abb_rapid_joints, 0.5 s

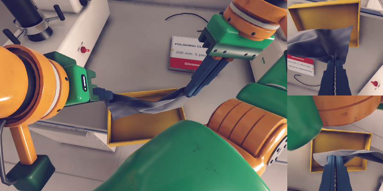R joints 151 87 -91 133 -34 113 -85, 176 -215 1048, 5 25 -97, 47 85 24, 2. L joints 114 17 -69 120 102 -82 81, 267 -60 1049, 24 -42 -87, 52 82 -25, 2. Torso joints 745. Camera 106 -41 1297, 41 -29 -87, -58 -81 0
T_ROB_R: MoveAbsJ [151.3,86.8,-90.7,132.7,-34.2,113.2,-85.0], vmax, fine, tool0;
T_ROB_R: g_MoveTo 1.8;
T_ROB_L: MoveAbsJ [114.1,17.2,-68.6,120.2,102.4,-82.1,81.2], vmax, fine, tool0;
T_ROB_L: g_MoveTo 1.9;
Set_torso [744.7];

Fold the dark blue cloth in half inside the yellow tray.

T_ROB_R: MoveAbsJ [139.7,94.8,-99.2,137.4,-48.9,108.2,-96.7], vmax, fine, tool0;
T_ROB_R: g_MoveTo 5.3;
T_ROB_L: MoveAbsJ [104.8,18.0,-78.0,126.0,87.3,-75.0,84.1], vmax, fine, tool0;
T_ROB_L: g_MoveTo 0.0;
